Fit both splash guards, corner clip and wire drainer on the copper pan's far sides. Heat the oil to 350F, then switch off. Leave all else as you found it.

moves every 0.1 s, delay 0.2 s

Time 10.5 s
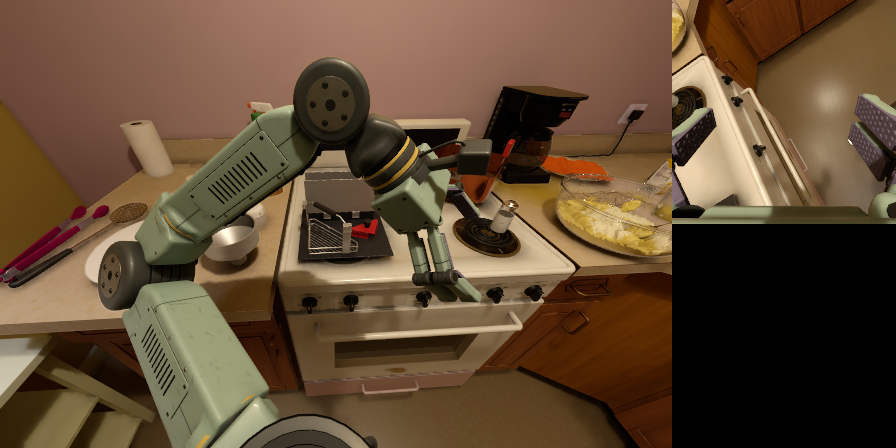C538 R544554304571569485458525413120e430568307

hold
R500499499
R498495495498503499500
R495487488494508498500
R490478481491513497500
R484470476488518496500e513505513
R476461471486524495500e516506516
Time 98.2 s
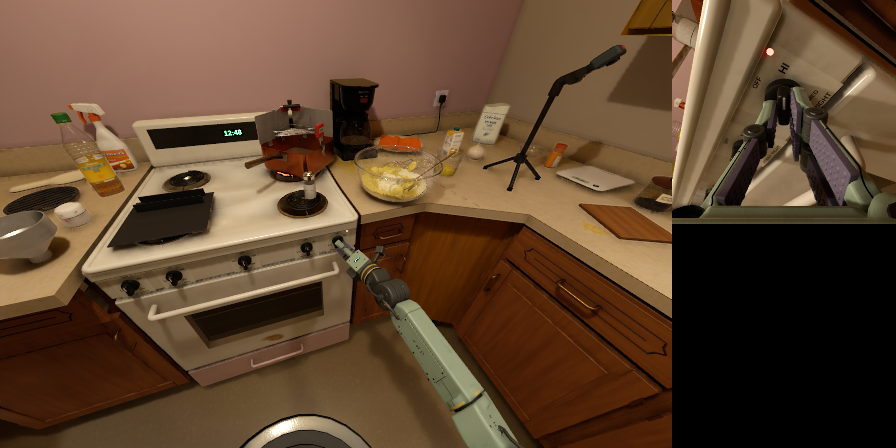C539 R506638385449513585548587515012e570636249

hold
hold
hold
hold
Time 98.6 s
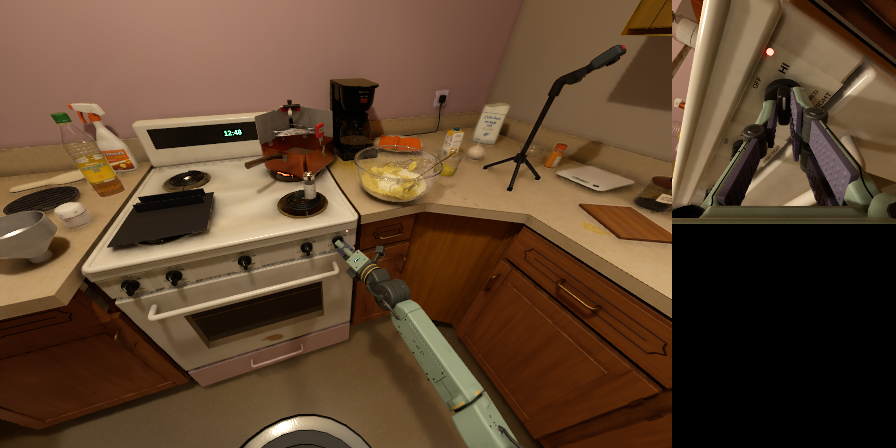C539 R506638385449513585548587515012e570636249

hold
hold
hold
hold
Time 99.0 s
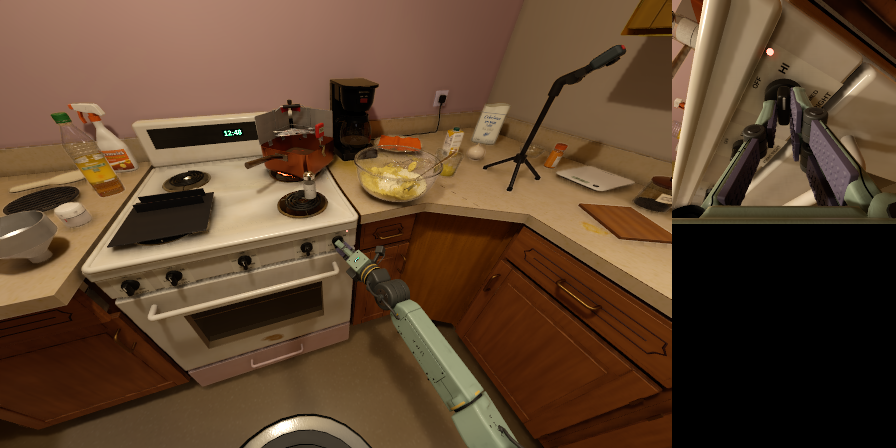C539 R506638385449513585548587515012e570636249

hold
hold
hold
hold
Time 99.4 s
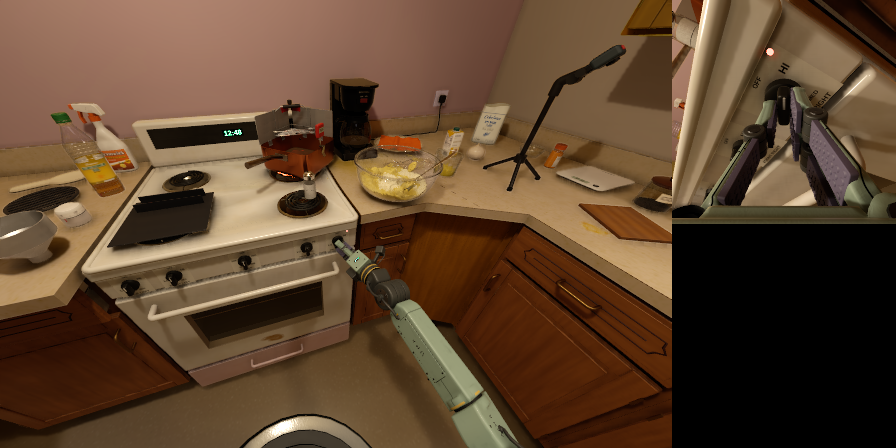C539 R506638385449513585548587515012e570636249

hold
hold
hold
hold
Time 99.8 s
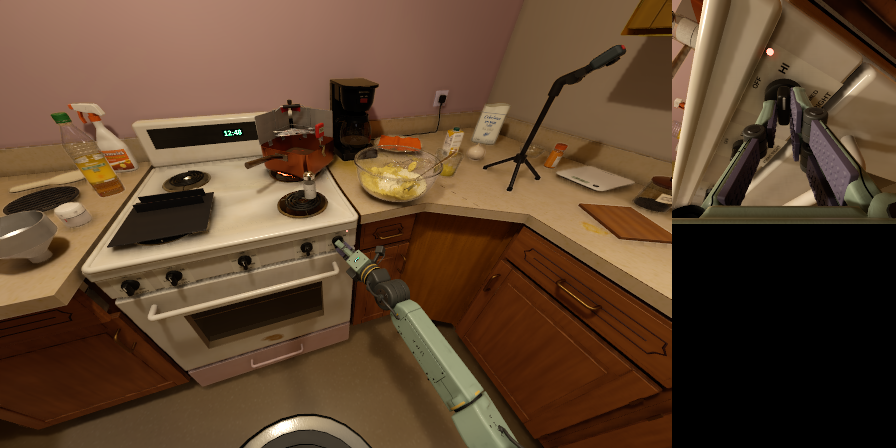C539 R506638385449513585548587515012e570636249

hold
hold
hold
hold
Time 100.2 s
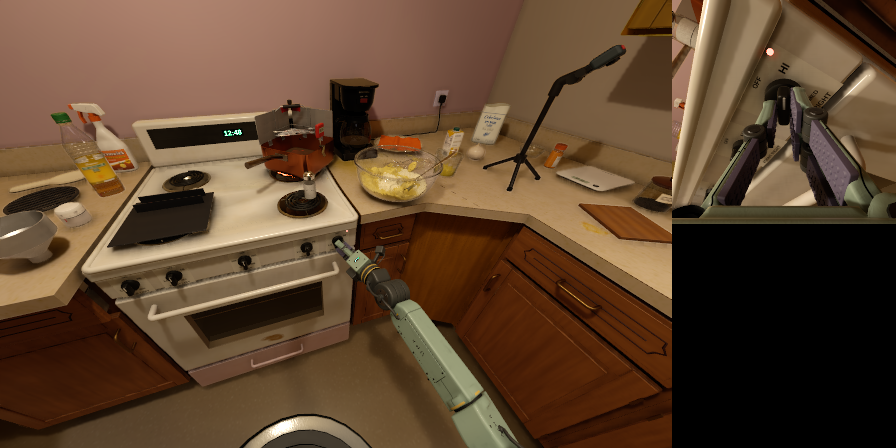C539 R506638385449513585548587515012e570636249

hold
hold
hold
hold
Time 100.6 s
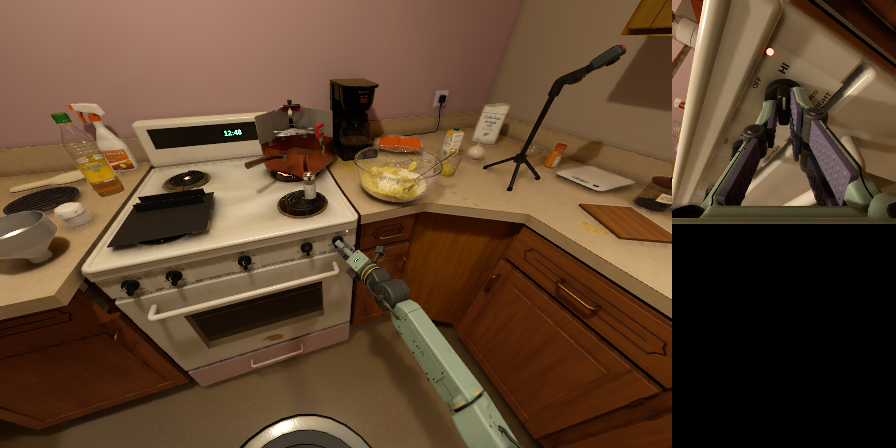C539 R506638385449513585548587515012e570636249

hold
hold
hold
hold
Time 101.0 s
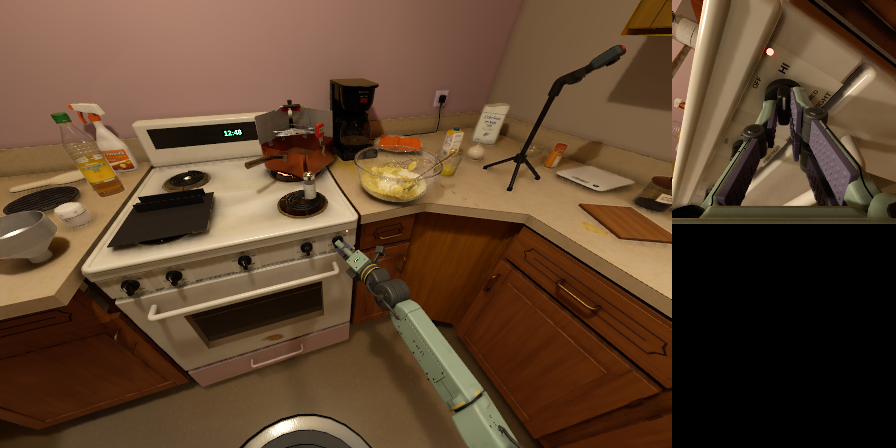C539 R506638385449513585548587515012e570636249

hold
hold
hold
hold
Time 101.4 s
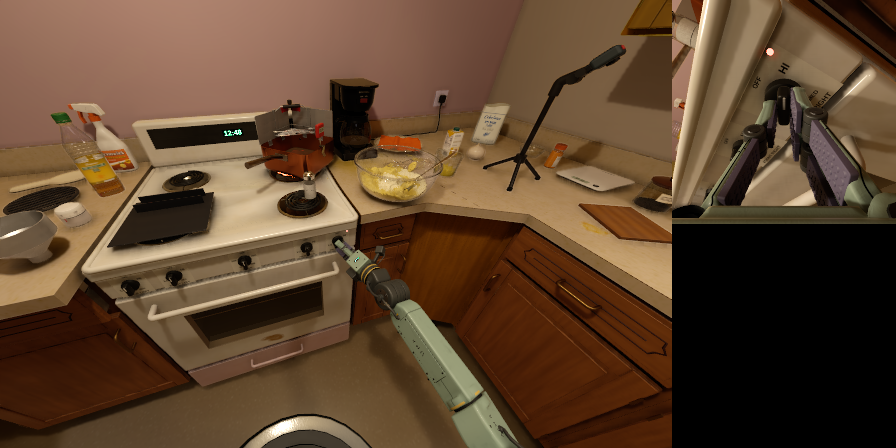C539 R506638385449513585548587515012e570636249

hold
hold
hold
hold
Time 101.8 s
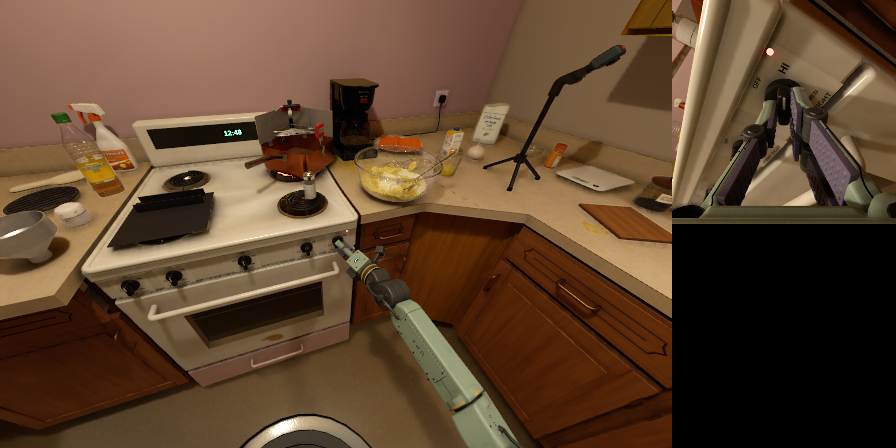C539 R506638385449513585548587515012e570636249

hold
hold
hold
hold
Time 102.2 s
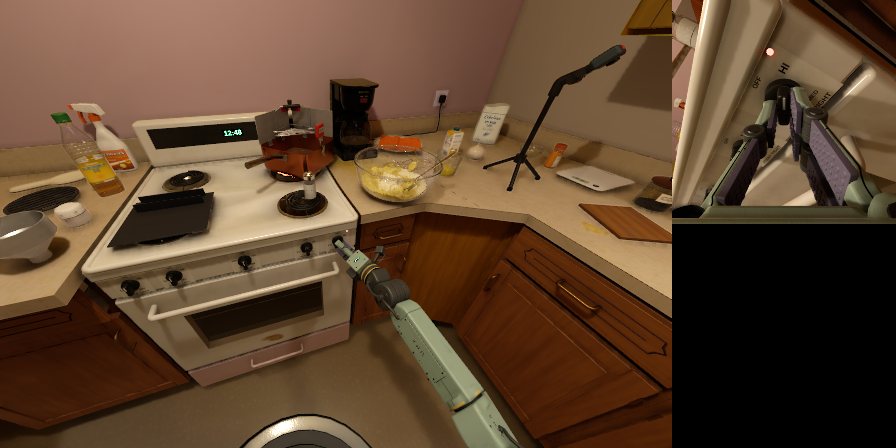C539 R506638385449513585548587515012e570636249

hold
hold
hold
hold
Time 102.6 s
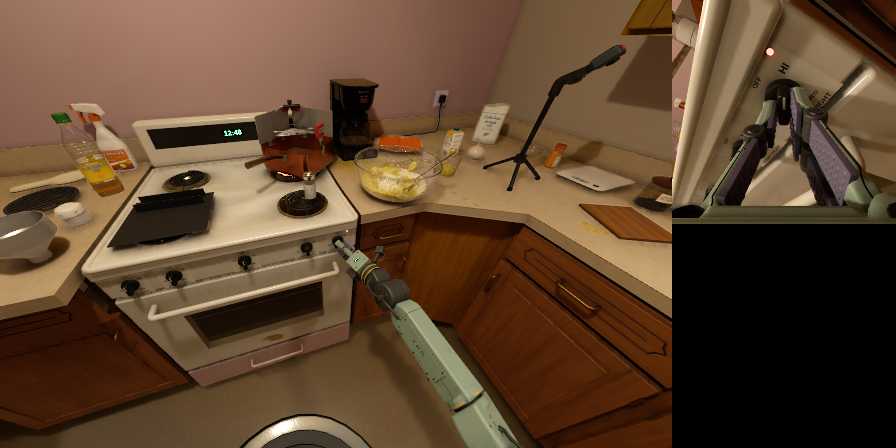C539 R506638385449513585548587515012e570636249

hold
hold
hold
hold
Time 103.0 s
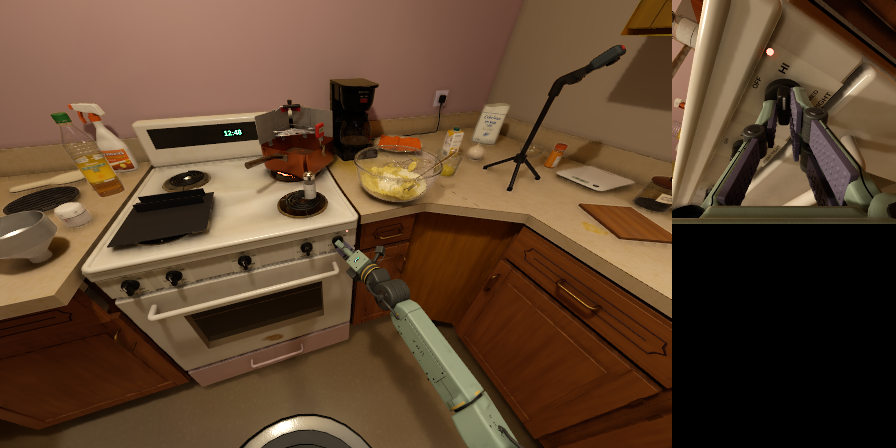C539 R506638385449513585548587515012e570636249

hold
hold
hold
hold
